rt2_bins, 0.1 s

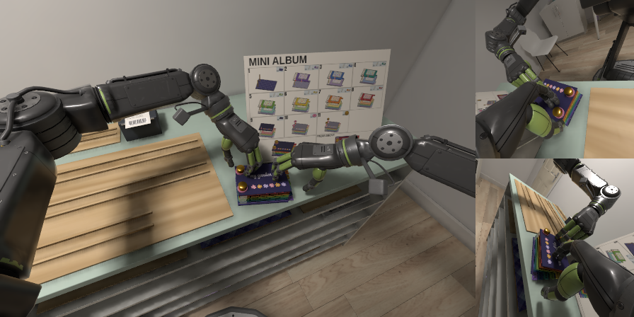R 439 -96 849, 7 26 -96, 18 95 27, 67, tips 15 6 124, 23 88 125, 6 88 125, -10 40 66, -21 39 59. L 462 39 866, -5 1 -100, 39 92 -1, 33, tips 15 -22 124, 24 -71 125, 6 -71 125, -10 -40 63, -22 -39 57. Base. Head 6 46. Camera 100 8 1268, 69 7 -72, 10 -100 0

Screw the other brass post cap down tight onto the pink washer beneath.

0 128 128 128 128 128 128 116 128 128 128 128 128 128 128 128 128 128 128 128 128 128 128 128 128 131 128 129 147 166 128 128 128 128 128 128 128 128 128 128 128 129 128 128 128 128 128 128 128 128
